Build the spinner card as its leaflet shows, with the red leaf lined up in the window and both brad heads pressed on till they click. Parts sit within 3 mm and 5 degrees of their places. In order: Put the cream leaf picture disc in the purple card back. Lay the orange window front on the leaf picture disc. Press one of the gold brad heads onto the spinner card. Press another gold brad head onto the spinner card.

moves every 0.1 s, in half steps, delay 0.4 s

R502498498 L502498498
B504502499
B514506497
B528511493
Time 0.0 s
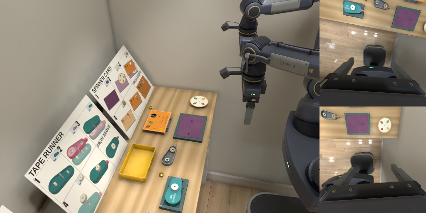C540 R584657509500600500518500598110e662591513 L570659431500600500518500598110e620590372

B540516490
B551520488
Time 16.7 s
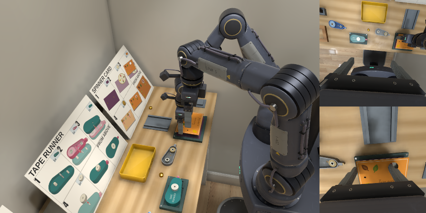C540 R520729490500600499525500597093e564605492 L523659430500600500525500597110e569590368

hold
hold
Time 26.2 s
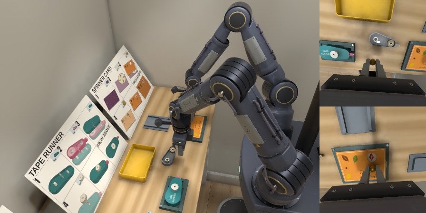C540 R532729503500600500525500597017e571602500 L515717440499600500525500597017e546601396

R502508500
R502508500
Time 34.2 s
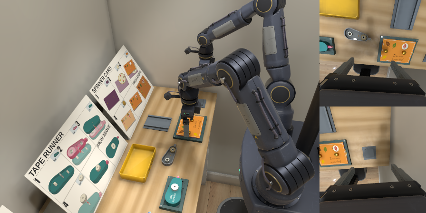C540 R550702544501600500525499597110e601595510 L525707467500600499525501597110e552602410

hold
hold
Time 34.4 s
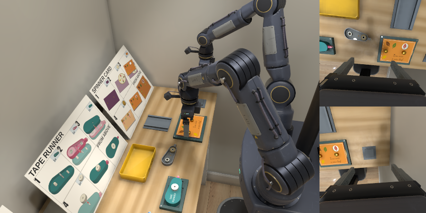C540 R550702544501600500525499597110e601595510 L525707467500600499525501597110e552602410

done
